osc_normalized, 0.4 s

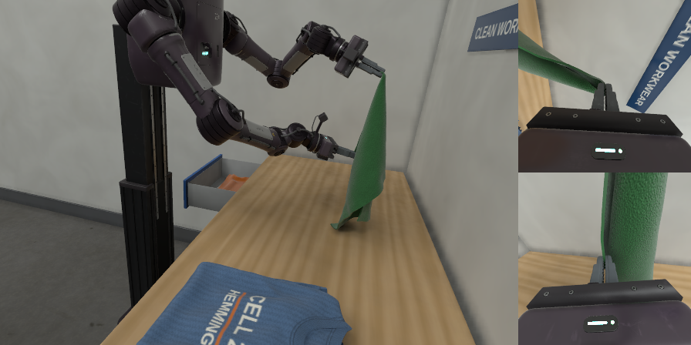R 591 157 1071, 93 26 -25, 27 -96 0, 3. L 624 135 1340, 92 -12 -37, 39 16 91, 2. Base. Camera 572 -907 1372, -26 90 -36, 95 30 7

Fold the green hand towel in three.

[0.000, 0.002, 0.005, 0.000, 0.000, 0.000, 1.00, 0.000, 0.000, 0.000, 0.000, 0.000, 0.000, 1.00, 0.000, 0.000, 0.000]
